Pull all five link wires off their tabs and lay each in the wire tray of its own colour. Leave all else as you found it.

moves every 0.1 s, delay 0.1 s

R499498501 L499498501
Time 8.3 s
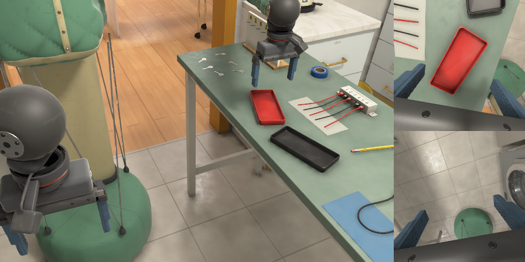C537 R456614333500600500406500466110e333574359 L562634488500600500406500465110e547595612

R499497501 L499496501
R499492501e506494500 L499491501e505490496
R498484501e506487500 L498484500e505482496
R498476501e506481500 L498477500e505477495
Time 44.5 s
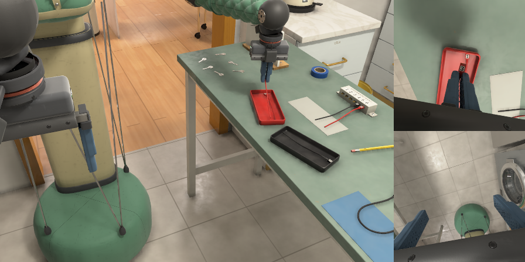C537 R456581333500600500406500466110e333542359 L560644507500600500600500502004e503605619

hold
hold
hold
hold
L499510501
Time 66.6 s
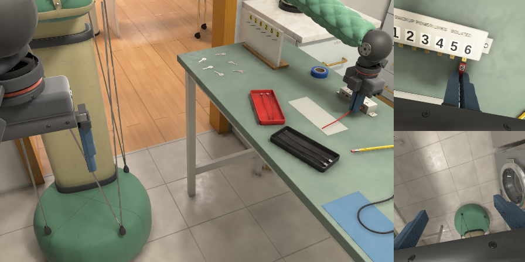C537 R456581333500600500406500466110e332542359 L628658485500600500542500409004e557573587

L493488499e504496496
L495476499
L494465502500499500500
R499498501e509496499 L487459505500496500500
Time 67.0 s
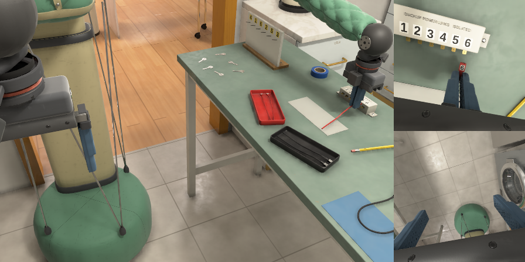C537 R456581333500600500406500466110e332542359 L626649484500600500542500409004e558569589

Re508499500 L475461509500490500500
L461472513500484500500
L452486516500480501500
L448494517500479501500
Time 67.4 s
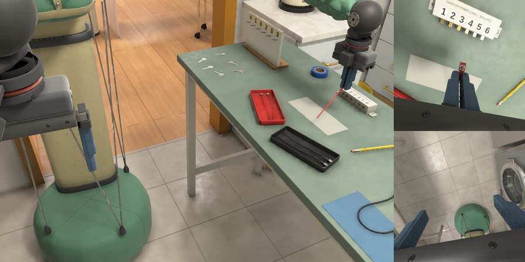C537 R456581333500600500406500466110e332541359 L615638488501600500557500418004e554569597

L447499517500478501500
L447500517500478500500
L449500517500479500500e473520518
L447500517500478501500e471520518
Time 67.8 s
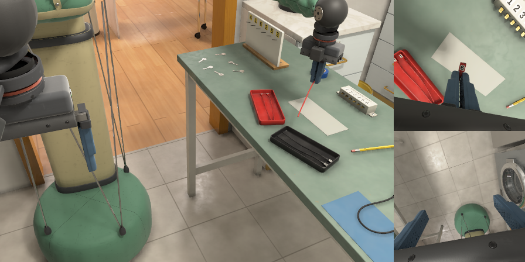C537 R456581333500600500406500466110e332541359 L591637496501600500582499443004e536582611

R498499501 L448499517500479501500
L449499517500479500500
L448501517500479500500
L450505516500479501500e465521512
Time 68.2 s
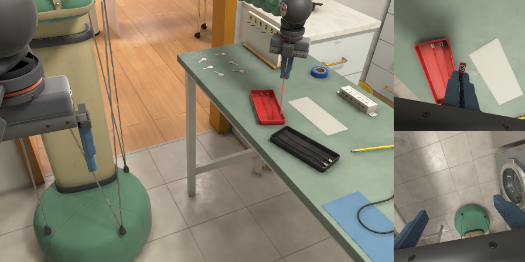C537 R456581333500600500406500466110e333542359 L569637503501600499596499471004e520591620

L457510515501482501500e470517509
L472515510501488500500e479513504
L485513505500494500500
L494507502
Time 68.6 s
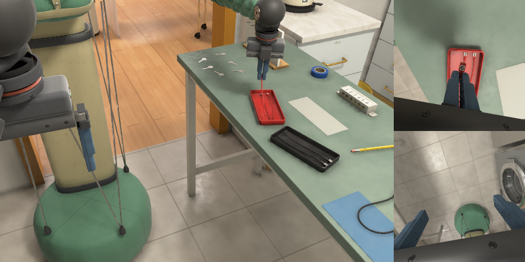C537 R456581333500600500406500466110e333542359 L556643507500600500600500491004e508597624

hold
hold
hold
hold
hold
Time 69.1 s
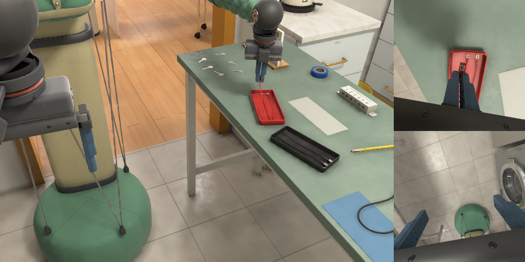C537 R456581333500600500406500466110e333542359 L556644507500600500600500491004e508597624

hold
hold
L499510500500499500500
L499522500
L498529500e499508494
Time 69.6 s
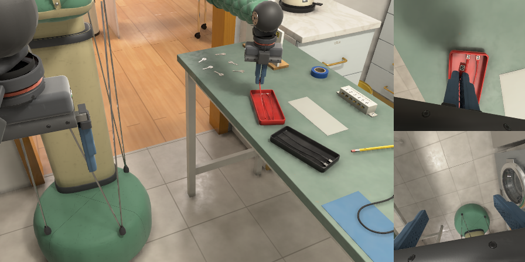C537 R456581333500600500406500466110e333542359 L556649507500600500600500492004e506599623

L498529500e499507495
L499523501e499506495
L499514501499500500510e500505495
L498506501500500500505
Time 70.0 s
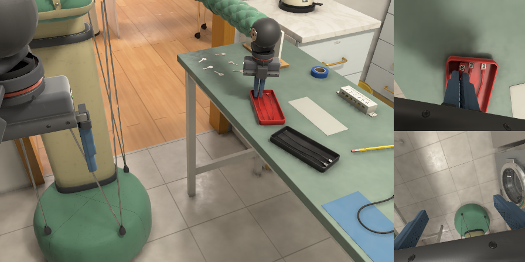C537 R456581333500600500406500466110e333542359 L556659507500600500600500492004e505601623

hold
L499498500
hold
hold
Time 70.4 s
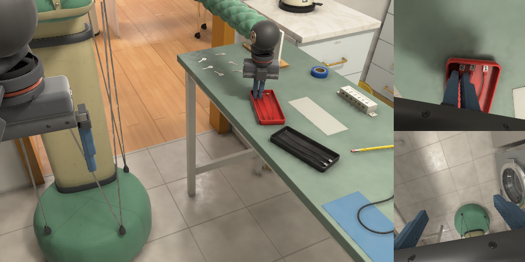C537 R456581333500600500406500466110e333542359 L556660507500600500600500492008e505601623

hold
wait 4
L500499501
hold
hold
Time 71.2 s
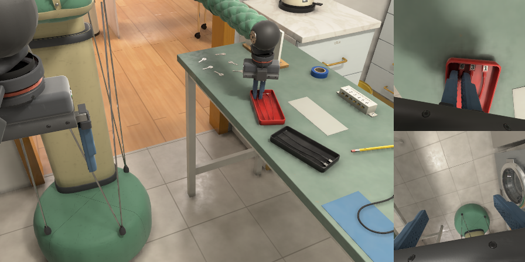C537 R456581333500600500406500466110e333542359 L556660507500600500600500492008e505601623

hold
hold
L499486500
L499473500
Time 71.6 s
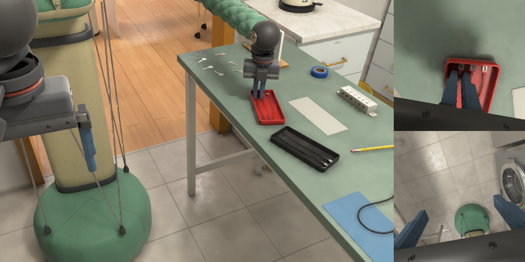C537 R456581333500600500406500466110e333542359 L556659507500600500600500492008e505601623

L499461501e511492499
L498454501e514490499
L498451501e515491497
L498452500500500500540e515494496
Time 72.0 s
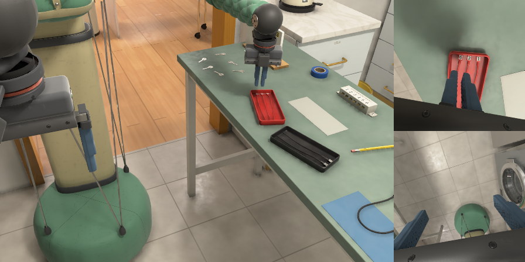C537 R456581333500600500406500466110e333542359 L556642507500600500600500491008e508597624

L499460500500500500540e515494495
L499471501500500500540
L499484501500500500526
hold
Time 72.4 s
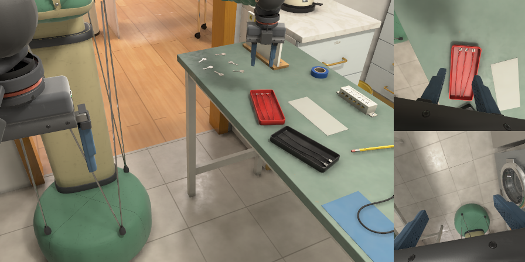C537 R456581333500600500406500466110e333542359 L556628507500600500600500492060e511595623

hold
hold
hold
hold
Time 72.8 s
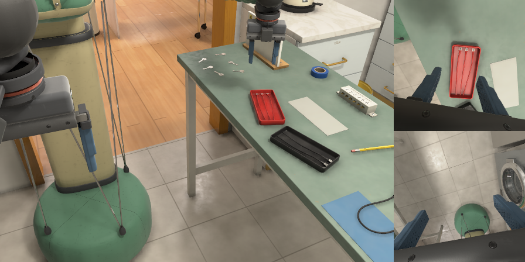C537 R456581333500600500406500466110e333542359 L556627507500600500600500492060e511595623

hold
hold
hold
hold
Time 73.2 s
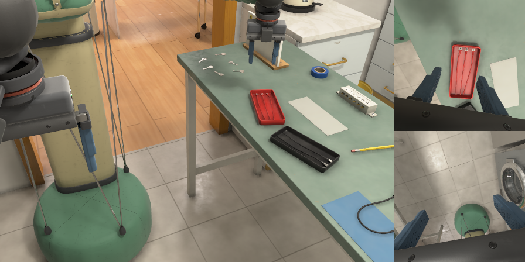C537 R456581333500600500406500466110e333542359 L556627507500600500600500492060e511595623

done
